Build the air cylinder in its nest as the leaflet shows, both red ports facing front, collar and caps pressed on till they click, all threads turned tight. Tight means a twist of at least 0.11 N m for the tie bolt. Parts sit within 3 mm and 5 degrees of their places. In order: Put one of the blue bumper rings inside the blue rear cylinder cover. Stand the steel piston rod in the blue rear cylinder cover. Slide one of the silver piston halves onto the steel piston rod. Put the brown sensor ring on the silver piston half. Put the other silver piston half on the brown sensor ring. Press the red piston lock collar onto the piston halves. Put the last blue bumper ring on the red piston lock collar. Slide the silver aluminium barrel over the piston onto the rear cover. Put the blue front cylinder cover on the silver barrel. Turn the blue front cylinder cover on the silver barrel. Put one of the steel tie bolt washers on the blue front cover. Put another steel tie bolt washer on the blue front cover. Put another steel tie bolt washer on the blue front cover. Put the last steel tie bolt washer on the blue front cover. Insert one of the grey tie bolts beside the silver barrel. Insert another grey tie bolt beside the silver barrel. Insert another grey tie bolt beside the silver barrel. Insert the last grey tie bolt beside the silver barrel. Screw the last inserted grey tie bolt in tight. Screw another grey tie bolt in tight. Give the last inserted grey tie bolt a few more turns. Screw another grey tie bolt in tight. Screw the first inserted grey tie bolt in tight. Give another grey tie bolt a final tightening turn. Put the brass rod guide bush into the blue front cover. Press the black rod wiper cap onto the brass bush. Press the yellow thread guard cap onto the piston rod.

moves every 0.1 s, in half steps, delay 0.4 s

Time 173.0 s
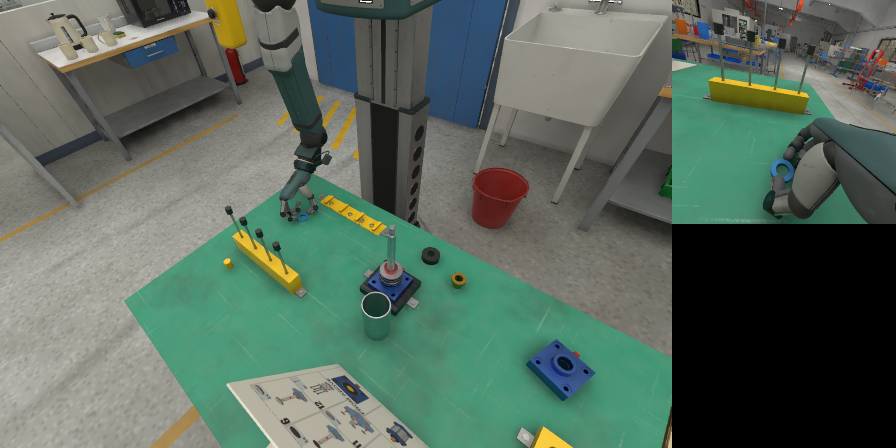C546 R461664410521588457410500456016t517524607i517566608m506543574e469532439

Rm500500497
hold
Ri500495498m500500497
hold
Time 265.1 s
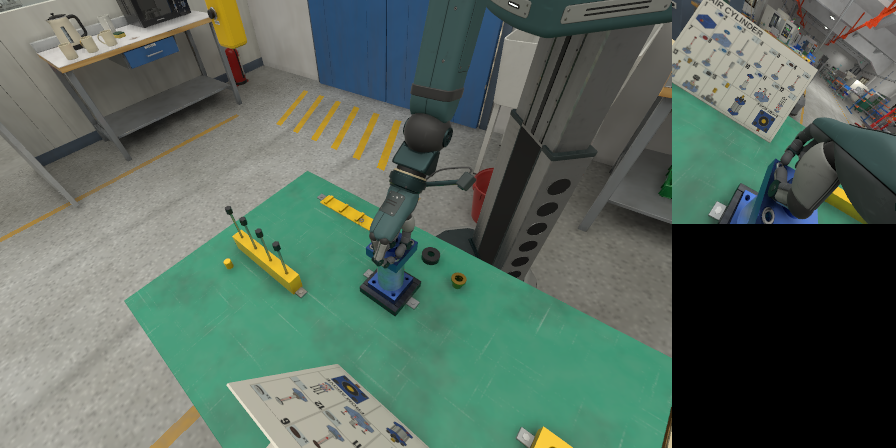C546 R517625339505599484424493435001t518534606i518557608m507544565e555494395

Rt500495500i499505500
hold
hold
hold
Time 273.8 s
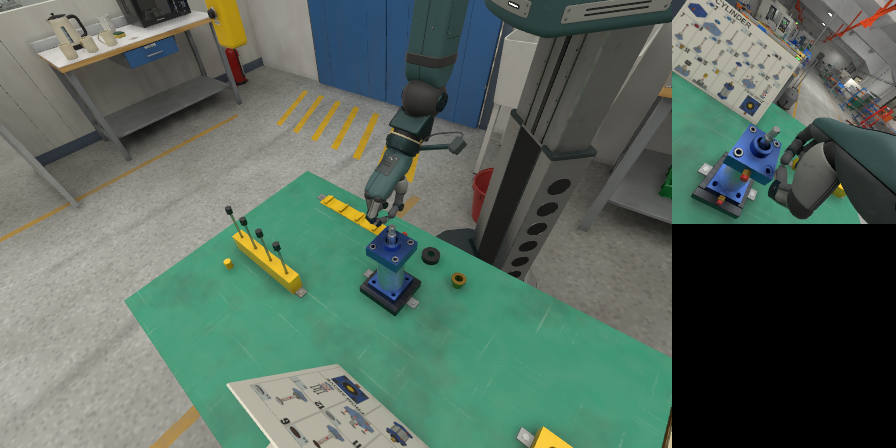C546 R516619358501599488422493437001t518534606i518557608m506544565e551484402

R500512498
R500524498
R500528500
R500526500
R500520500
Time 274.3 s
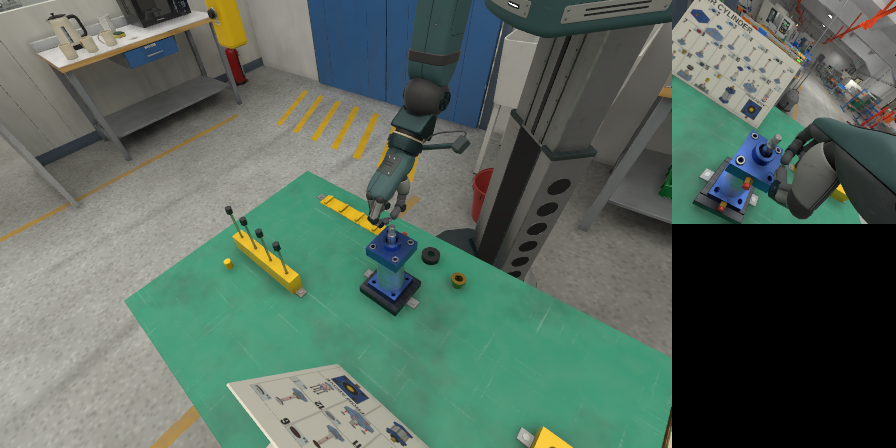C546 R516617357501599488423493437001t518534606i518557608m506544565e552483402

R500516500
hold
hold
hold
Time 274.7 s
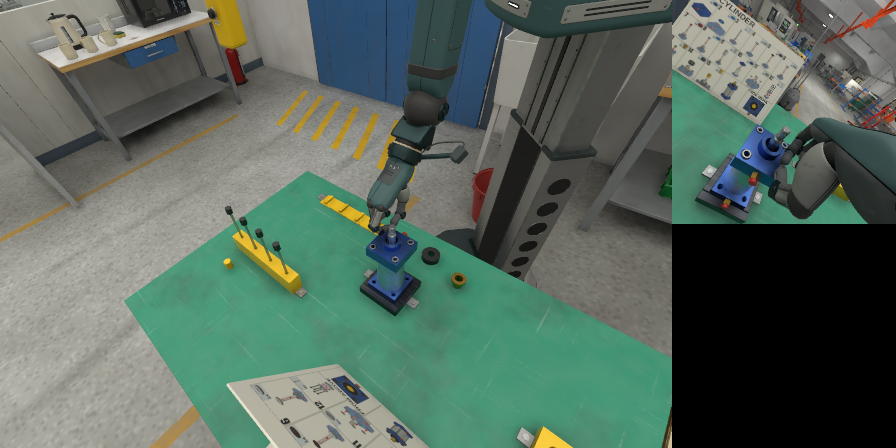C546 R516623356501599488423493437001t518534606i518557608m506544565e551488400

Ri501497499m500501500
Rt500501500i500499500
Rt500499500i500501500m500499500
Rt500496501i499503500m500499500
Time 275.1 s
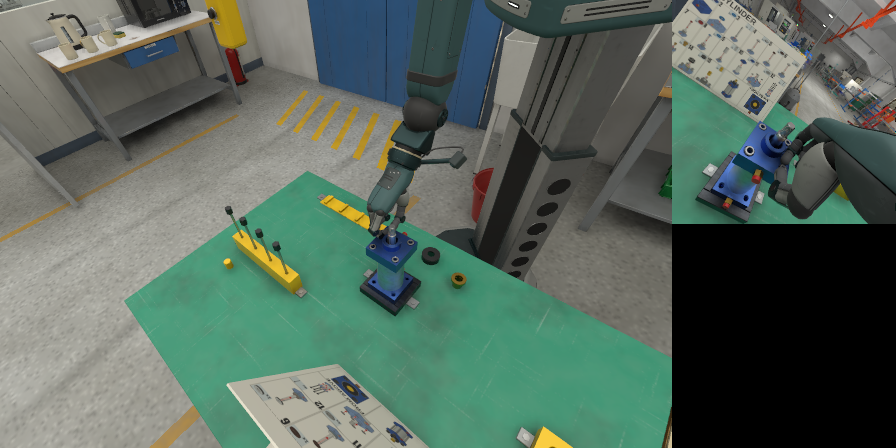C546 R516625356501599488423493437001t518534606i518557608m506544565e551490400

Rt500495500i499505499
R500496500t500496501
R500478502t500497500i500502500
R500458502t500501500i500502500m500500503
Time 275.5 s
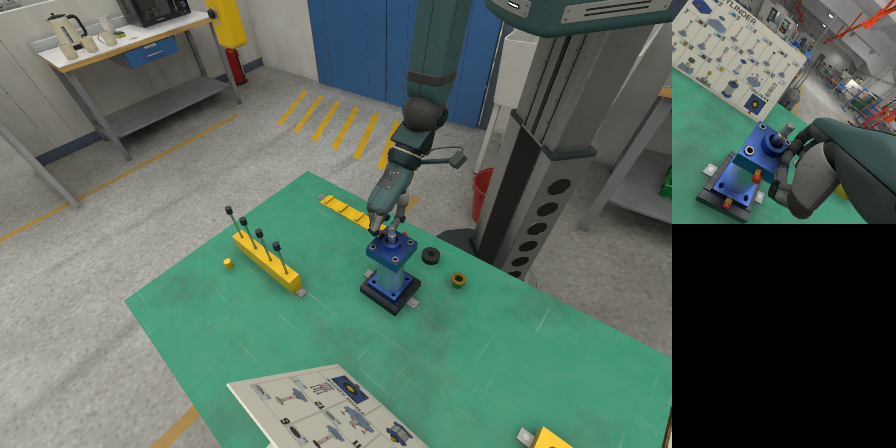C546 R516625356501599488423493437002t518534606i518557608m506544565e551490400

R500450500m500500506
R500452500m500500506
R500470500m500500506
hold
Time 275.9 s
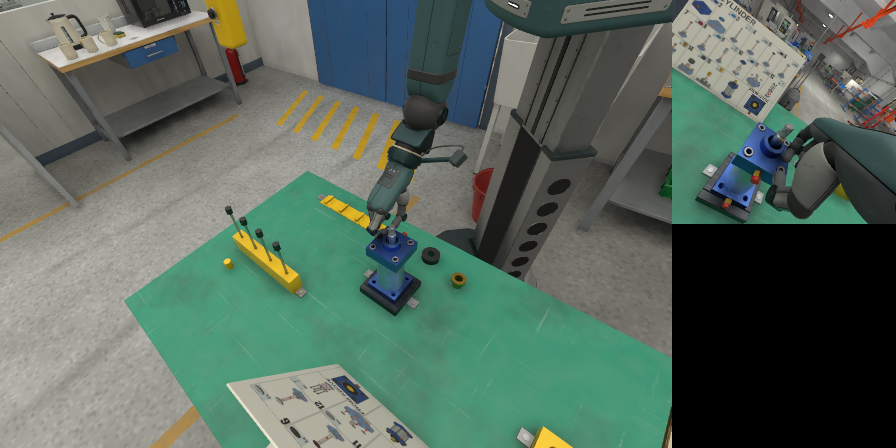C546 R516623356501599488423493437008t518529607i518562608m506543565e551488400

hold
Rm500501502
hold
Rt500497504i499504506
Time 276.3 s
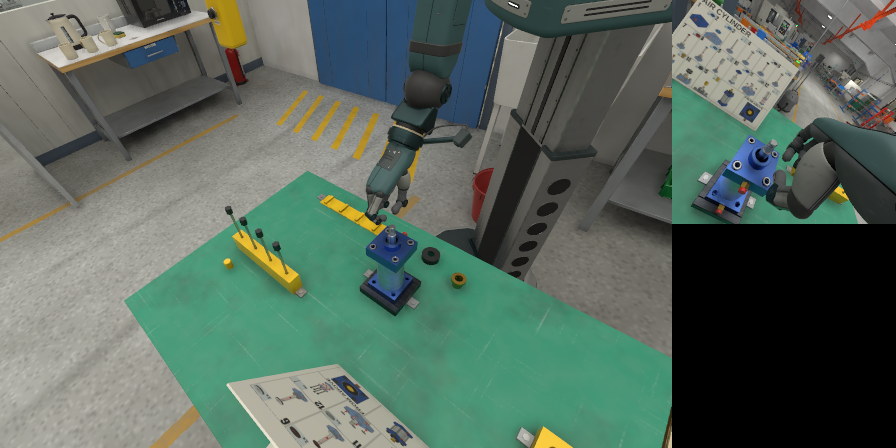C546 R516614357501599488423493437008t518531607i518563608m506543571e553480403

Rt500486514i497517515
Rt501470518i497532517
Rt499465513i499536509
Rt499472504
Rt497485499i501511498
